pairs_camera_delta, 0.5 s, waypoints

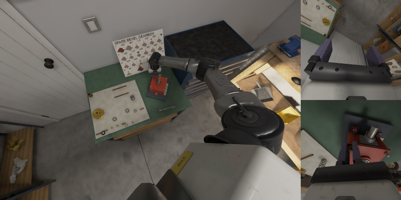R 31 -208 837, 0 37 93, 99 -12 5, 12. L -510 170 142, 0 37 93, -71 66 -26, 94. Base. Head -45 68. Camera 1628, 0 -37 -93

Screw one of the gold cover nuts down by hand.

R: position x=+1 y=+1 z=-1 rotation rx=+0.0 ry=+11.9 rz=+29.7 grip=-5 | L: position x=+1 y=+0 z=+0 | base forward=+0 left=+0 turn_left=+0.0
